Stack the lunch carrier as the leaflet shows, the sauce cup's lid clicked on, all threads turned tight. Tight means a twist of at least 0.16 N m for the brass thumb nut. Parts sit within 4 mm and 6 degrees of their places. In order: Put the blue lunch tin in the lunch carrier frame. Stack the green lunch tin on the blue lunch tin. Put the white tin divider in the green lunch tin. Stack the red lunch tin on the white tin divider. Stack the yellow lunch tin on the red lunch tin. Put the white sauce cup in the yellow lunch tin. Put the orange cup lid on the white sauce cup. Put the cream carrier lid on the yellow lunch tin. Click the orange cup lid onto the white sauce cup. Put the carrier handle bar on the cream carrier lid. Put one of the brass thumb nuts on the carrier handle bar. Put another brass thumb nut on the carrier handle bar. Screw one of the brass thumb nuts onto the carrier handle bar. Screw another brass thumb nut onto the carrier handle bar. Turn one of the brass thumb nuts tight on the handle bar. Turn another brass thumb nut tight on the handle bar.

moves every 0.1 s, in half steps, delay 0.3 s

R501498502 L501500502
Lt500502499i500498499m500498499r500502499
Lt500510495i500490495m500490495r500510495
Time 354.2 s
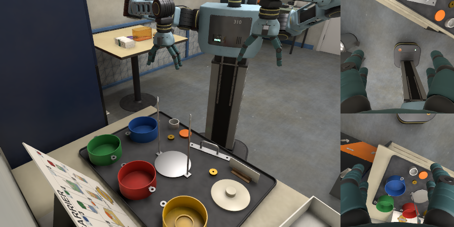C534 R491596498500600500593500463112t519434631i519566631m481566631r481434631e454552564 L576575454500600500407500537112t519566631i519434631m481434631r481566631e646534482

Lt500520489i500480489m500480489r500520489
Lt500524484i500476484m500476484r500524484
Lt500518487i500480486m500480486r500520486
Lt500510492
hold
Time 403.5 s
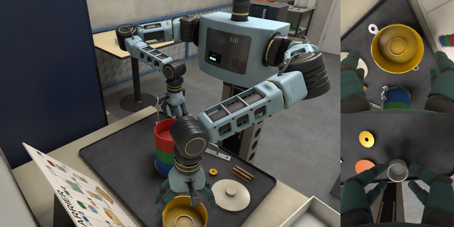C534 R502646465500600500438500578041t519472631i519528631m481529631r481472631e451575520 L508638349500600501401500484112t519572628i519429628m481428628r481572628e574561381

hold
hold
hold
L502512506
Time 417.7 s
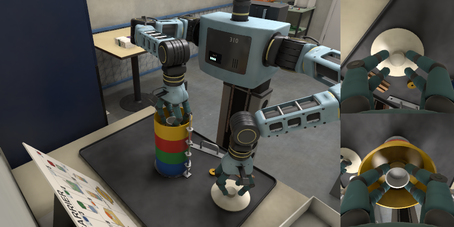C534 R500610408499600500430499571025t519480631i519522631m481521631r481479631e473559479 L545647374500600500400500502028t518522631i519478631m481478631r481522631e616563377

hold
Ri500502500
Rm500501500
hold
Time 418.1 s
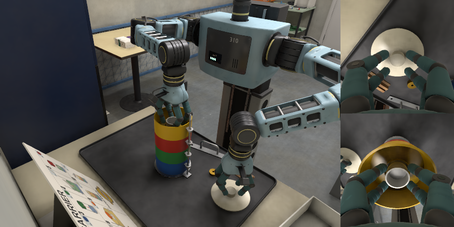C534 R500610408500600500430499571038t519473631i519527631m481527631r481474631e473559479 L545647374500600500400500502028t518522631i519478631m481478631r481522631e616563377

R501496502
R501480502
R501458502
R499428504
R499404504
R501398504
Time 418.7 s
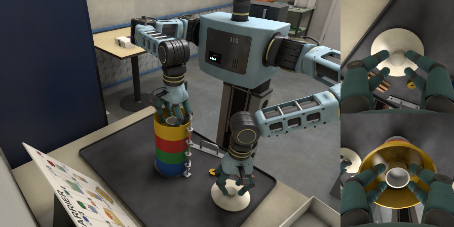C534 R500608408500600500430499571039t519472631i519528631m481528631r481472631e473558479 L545647374500600500400500502028t518522631i519478631m481478631r481522631e616563377

R501406504
R501434504
hold
hold
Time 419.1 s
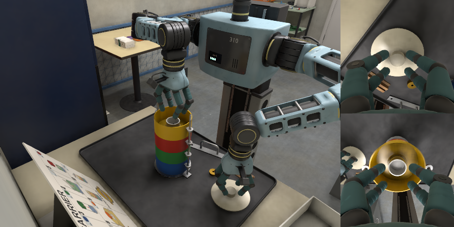C534 R500595408499600500430500571039t519472631i519528631m481528631r481472631e476551479 L545647374500600500400500502028t518522631i519478631m481478631r481522631e616563377

hold
hold
hold
R505492519t499495500i500505500m500505500r500495500
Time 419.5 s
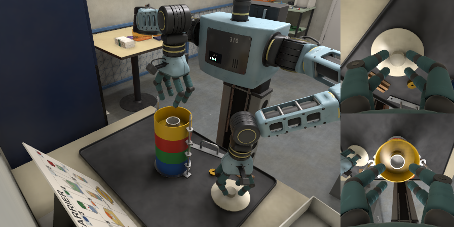C534 R500588408500600500430499571039t519472631i519528631m481528631r481472631e477549479 L545647374500600500400500502028t518522631i519478631m481478631r481522631e616563377

R511488536500502500500e482488521
R520500567 L499498504
R527520592500504500500
R534544611500504500500
R537558621501506497500
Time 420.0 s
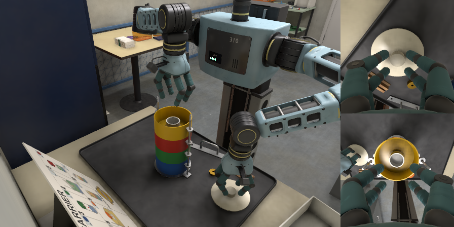C534 R502587412499600500430499572048t518468631i519532631m481532631r481468631e474548482 L545647374500600500400500502028t518522631i519478631m481478631r481522631e616563377

R537572621
R536582617501506497500
R532594607
R530606595502504499500
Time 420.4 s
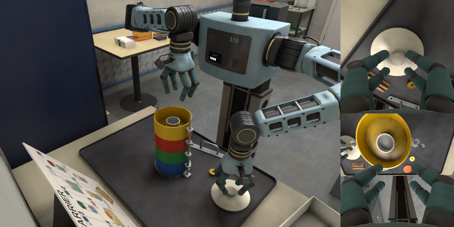C534 R506594427499600499432500573049t518467631i519532631m481532631r481468631e464551492 L545647375500600500400500502028t518522631i519478631m481478631r481522631e616563377

R525616580502504499500
R522626567502506499500
R516632551
R512636538501504497500
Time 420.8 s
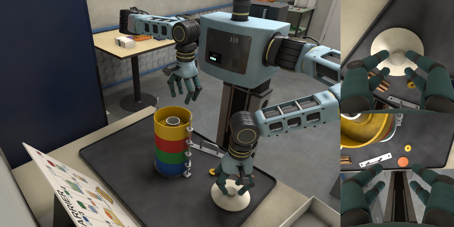C534 R511609442499600499434500575049t518467631i519532631m481532631r481468631e459557499 L545647375500600500400500502028t518522631i519478631m481478631r481522631e616563377

R509638524499504498500e496560499
R505634515499504498500
R503618509500504500500
R502596506 L501498502
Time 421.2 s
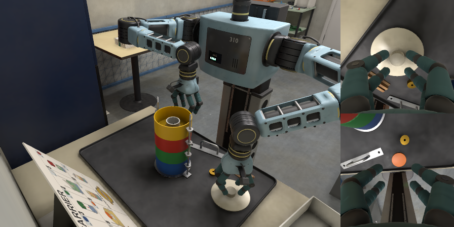C534 R513630450500600500436500577049t518467631i519532631m481532631r481468631e457567500 L545647374500600500400500502028t518522631i519478631m481478631r481522631e616563377

R502564506
hold
hold
hold
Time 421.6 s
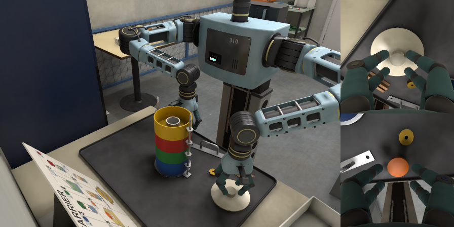C534 R514648451500600501437500578049t518467631i519532631m481532631r481468631e458575499 L545647374500600500400500502028t518522631i519478631m481478631r481522631e616564377

hold
hold
R499508503
R498518505
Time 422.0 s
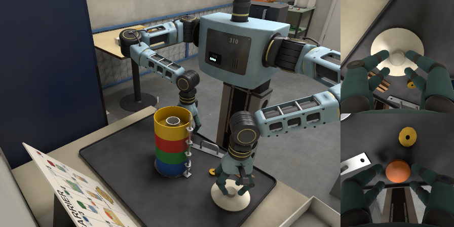C534 R514651451500600500437500578049t518467631i519532631m481532631r481468631e458575499 L545647374500600500400500502028t518522631i519478631m481478631r481522631e616564377

R498522505
R498522505t500506500i500494500m500494500r500506500
R499516503t500512500i500488500m500488500r500512500
R501510502t500512500i500488500m500488500r500512500
R501506502t500512500i500488500m500488500r500512500
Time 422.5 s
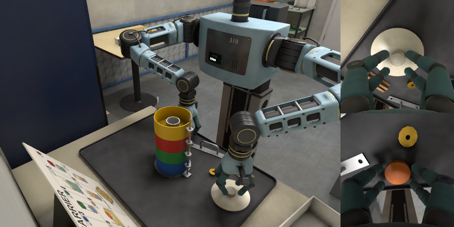C534 R514653451500600500437500578049t518468631i519532631m481532631r481468631e458577499 L545647374500600500400500502028t518522631i519478631m481478631r481522631e616564377

Rt500503499i500495499m500495499r500504499
Rt500507497i500487496m500486496r500512496
Rt500512495i500479492m500479492r500519492
Rm500479492r500520492
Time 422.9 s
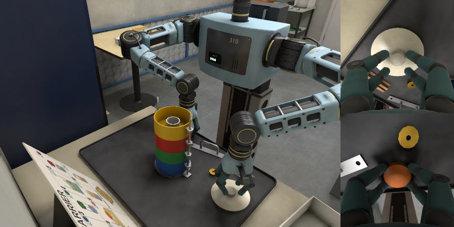C534 R514654451500600500437500578034t518476632i519526632m481526632r481475632e458577499 L545647374500600500400500502028t518522631i519478631m481478631r481522631e616564377

Rr500519493
R501502502
R501496502r500518494
R501478502498504501500
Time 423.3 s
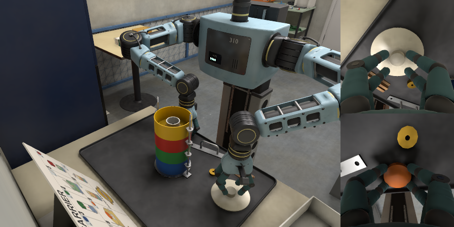C534 R513654452500600501438499578032t519477630i519525631m481524631r481476631e458577499 L545647375500600500400500502028t518522631i519478631m481478631r481522631e616564377

R501452502498510501500
R501418502499520503500
R501388502501530504500
R501368496503538508500
R499356490503542508500
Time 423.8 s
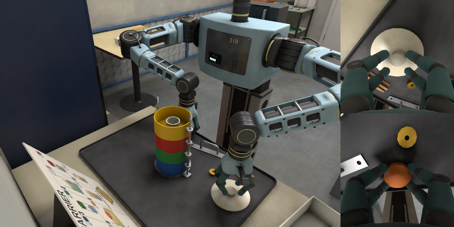C534 R513650451499600500440500580032t519476630i519525631m481524631r481476631e457575500 L545647374500600500400500502028t518522631i519478631m481478631r481522631e616564377

R494354479501546508500
R492354467501546508500e517422481
R486360450501546510500
R483366434500546511500
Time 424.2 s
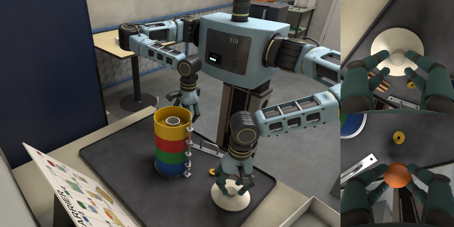C534 R513630450496600501457498590032t519476630i519525631m481524631r481476631e458565499 L545647374500600500400500502028t518522631i519478631m481478631r481522631e616564377

R478378416499546509500
R474388403497546510500
R470402392497546510500
R467412384495546510500
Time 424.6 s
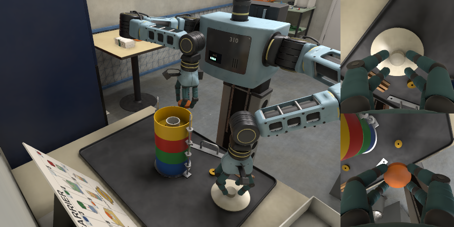C534 R511609442491600502481496598032t519476630i519525631m481524631r481476631e462553494 L545647374500600500400500502028t518522631i519478631m481478631r481522631e616563377

R466426376495546510500
R466446376495544510500
R472498399494536508500
R480550433494528508500
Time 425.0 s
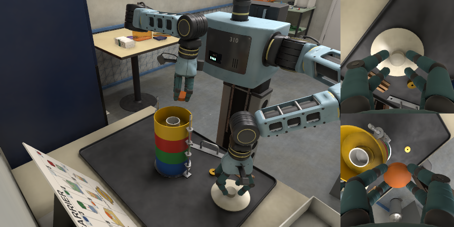C534 R506594425488599504506496600032t519476630i519525631m481524631r481476631e472547484 L545647374500600500400500502028t518522631i519478631m481478631r481522631e616563377

R487580464
R493582486
R497558497
R501532502
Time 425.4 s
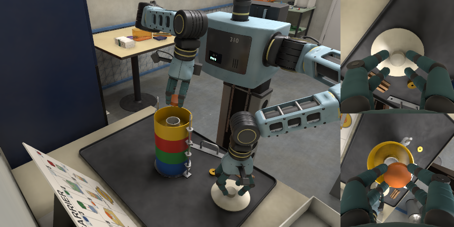C534 R502596409484599506526499597032t519476630i519525631m481524631r481476631e480548476 L545647374500600500400500502028t518522631i519478631m481478631r481522631e616563377

hold
hold
hold
hold
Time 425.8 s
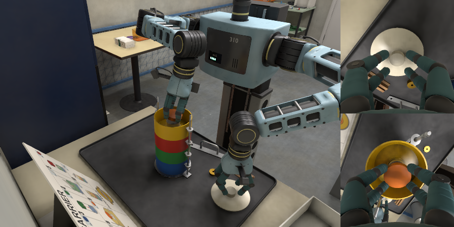C534 R501603408483598505527500596032t519476630i519525631m481524631r481476631e480551476 L545647374500600500400500502028t518522631i519478631m481478631r481522631e616563377

R501504502
R500510500
R500514500
R499514503
R495510504
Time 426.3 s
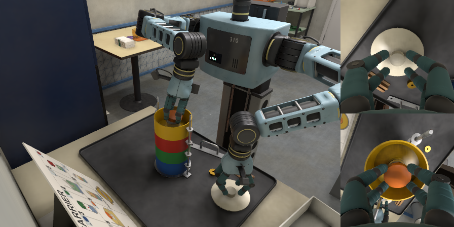C534 R501604408483598505527500596032t519476630i519525631m481524631r481476631e480552476 L545647374500600500400500502028t518522631i519478631m481478631r481522631e616563377

R491506505499498498500
R491502505498498494500
R493502505498500488500i501480493m501481494r501518494
R496502506496500482500
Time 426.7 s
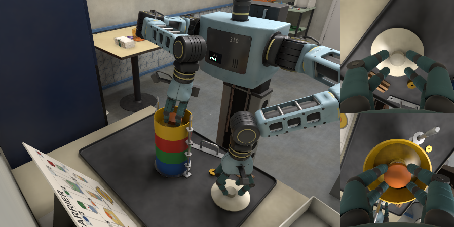C534 R501606408483598505527500596032t519476630i519525631m481524631r481476631e479553476 L545647374500600500400500502028t518522631i519478631m481478631r481522631e616563377

R495502504495500481500
R495502504493500479500i501480493m501481493r501518494
R497502503493500481500i501480493m501481493r501518494
R499502504495500485500i501480493m501481493r501518494
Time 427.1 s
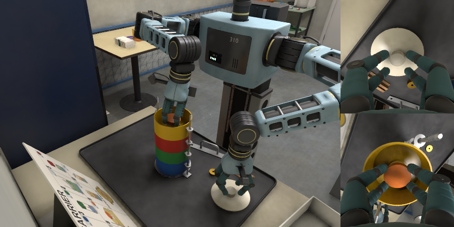C534 R500606408490599503526499597032t519476630i519525631m481524631r481476631e476554478 L545647374500600500400500502028t518522631i519478631m481478631r481522631e616563377

R501504504i501480493m501481494r501518494
Ri501480493m501481494r501518494
Ri501480493m501481494r501518494
Ri501480493m501481494r501518494
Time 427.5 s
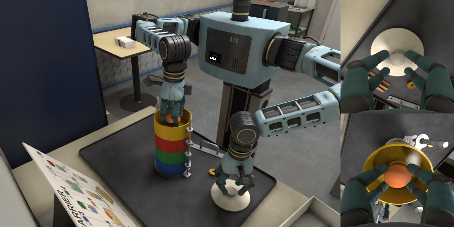C534 R500607408499600500526500597032t519476630i519525631m481524631r481476631e473556480 L545647374500600500400500502028t518522631i519478631m481478631r481522631e616563377

Ri501480493m501481494r501518494
Ri501480493m501481494r501518494
Ri501480493m501481494r501518494
Rt499514496i501477492m501477492r501522493 L501500502
R499500504t499517494i501472488m501473489r501526489 L501506504
R499502504t500513496i501478492m501478493r501521493 L501514504
Rt500504499i500493498m500493498r500507498 L499520504
R499500503t500499500i500501500m500501500r500499500 L499520504t500494500i500506500m500506500r500494500
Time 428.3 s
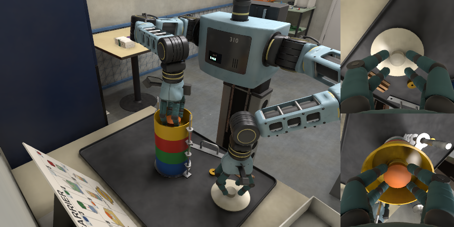C534 R500607408500600500526500597032t519477630i519524631m481524631r481476631e473556480 L545647374500600500400500502028t518522631i519478631m481478631r481522631e616563377

R499488503t500497500i500503500m500503500r500497500 L499514504t500496500i500503499m500503499r500497499
R499478504t500502500i500496499m500496499r500504499 L501508502t500492498i500513496m500513496r500487496
R501476504t500511498i500483496m500483496r500517496 L501504502t500495500i500505500m500505500r500495500
R502482506t500518494i500473490m500473490r500527490 L501502502
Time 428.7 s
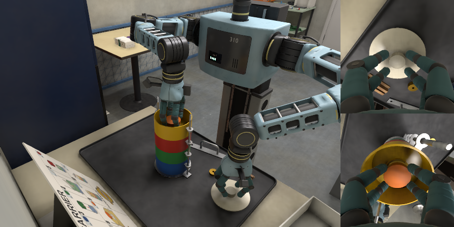C534 R500608408500600500526500597035t519475631i519526631m481526631r481475631e473556480 L545650375500600500400500502023t518520631i519480631m481480631r481520631e615564377

Rt499519493i500470488m500470488r500529488 Lt500497501i500501502m500501502r500504502
R501500504 Lt500496501i500503501m500503501
R501508502t499517494 Lt500495500i500505500m500505500r500503500
R501516502 Lt500501500i500506500m500500499
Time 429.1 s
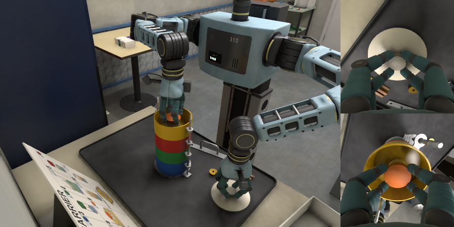C534 R500604408500600500526500597031t519477630i519524631m481524631r481477631e473555480 L545651375500600500400500502011t518514631i519486631m481486631r481514631e615564377

R499520504r500528488 L501496502t500494497i500508496m500508496r500491497
R499520504 L501492502t500487493i500517491m500518491r500480492
R499520504 L501476502t500480490i500524485m500527485r500472486
R499520503 L499456503i500524485m500527485r500474486
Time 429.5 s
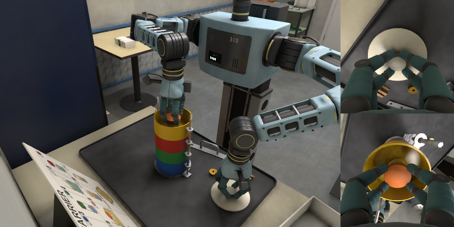C534 R500606408500600500526500597031t519477630i519524631m481524631r481477631e473556480 L545651375500600500400500502006t518512631i519490631m481488631r481516631e615564377

L499428503t499491496i500515492m500518491r500482492
R499516503 L499402503t499491496m500518491r500482491
L499382503t499489495i500518490m500520489r500479489
R499514504 L499370503t499487493i500521487m500523486r500476487
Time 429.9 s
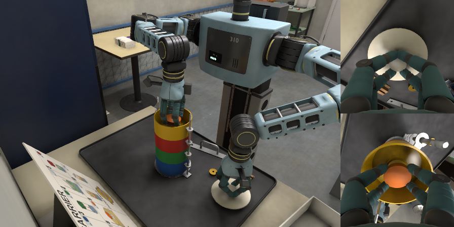C534 R500607408499600499526501597031t519478629i519524631m481524631r481477630e473556480 L545647375500600500400500502000t520506629i519494629m481493629r481512630e616563377

L499364503t499486493i500522487m500524486r500475487
L497362503
L490362508r500475486
L484362514e485452505
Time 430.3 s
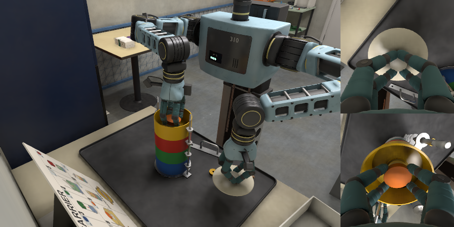C534 R500608408499600499526501597031t519478629i519524631m481524631r481477630e473556480 L545627375500600500400500502000t520506629i519494629m481493629r481511630e620560379

L470366523e467446503
L459372534
L443386544
L435402551
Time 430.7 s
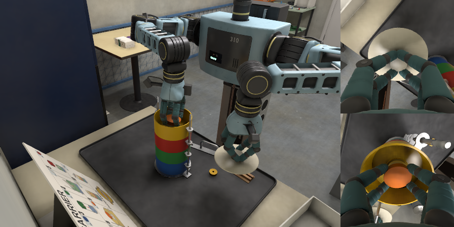C534 R500608408499600499526501597031t519478629i519524631m481524631r481477630e473557480 L544608376500600500400500502000t520505629i519494629m481494629r481511630e619553380

L435426551
L445448543500498500500
L462468531
hold
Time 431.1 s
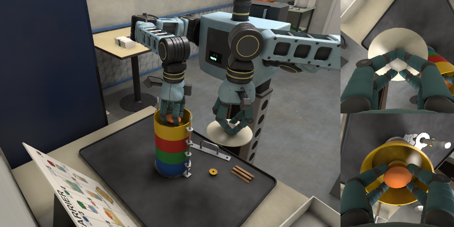C534 R500608408499600499526501597031t519478629i519524631m481524631r481477630e473557480 L535591382500600500400500502000t520505629i519494629m481494629r481511630e609545380

hold
hold
hold
hold
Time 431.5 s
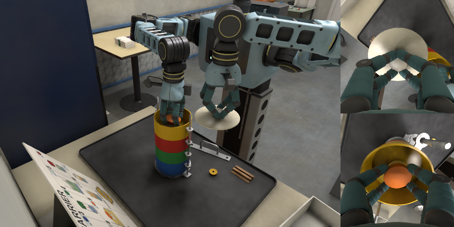C534 R500608408499600499526501597031t519478629i519524631m481524631r481477630e473557480 L529586386500600500400500501000t520505629i519494629m481494629r481511630e605542381

hold
L498500501
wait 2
R499502503 L498500501
R499492503500500500500
R499492503t499516495i501471488r501527489
R498494501
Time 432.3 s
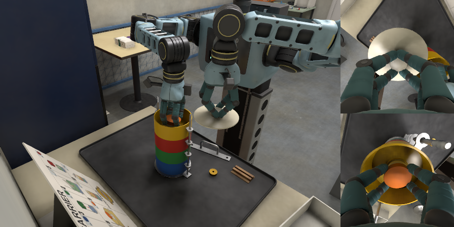C534 R500608408499600499526501597031t519478629i519524631m481524631r481477630e473557480 L529586386500600500400500501000t520505629i519494629m481494629r481511630e604542381

R498496501502500495500
R499498503505500490500
R497500503506500487500
R496502501507500485500
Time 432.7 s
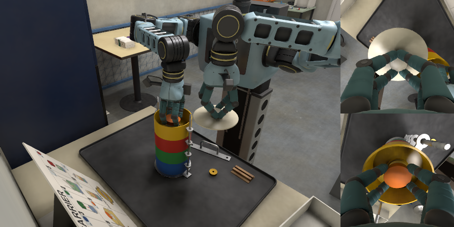C534 R500607408500600499526501597031t519477629i519524631m481524631r481477630e473556480 L529586386500600500400500501000t520505629i519494629m481494629r481511630e604542381

R496502501507500485500
R499502503507500485500
R501504504
hold
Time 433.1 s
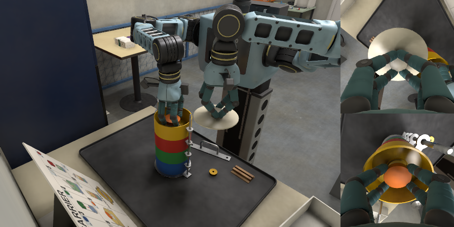C534 R499607408507600503526495596031t519477629i519524631m481524631r481477630e473558479 L529586386500600500400500501000t520505629i519494629m481494629r481511630e605542381

hold
hold
hold
R501502504
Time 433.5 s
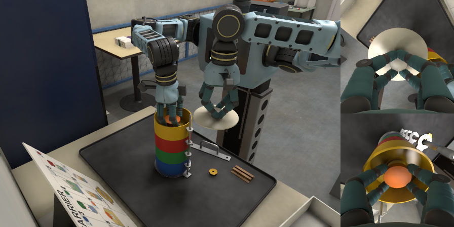C534 R499608408512599505526492596031t519477629i519524631m481524631r481477630e474559479 L529586386500600500400500501000t520505629i519494629m481494629r481511630e605542381

R501504504t499512497i501477492m501477492r501521493
Rt500504499i500492498m500492498r500507498
Rt500499500i500501500m500501500r500499500
R499502503t500497500i500503500m500503500r500497500
Rt500497500i500503500m500503500r500497500
Rm500502500
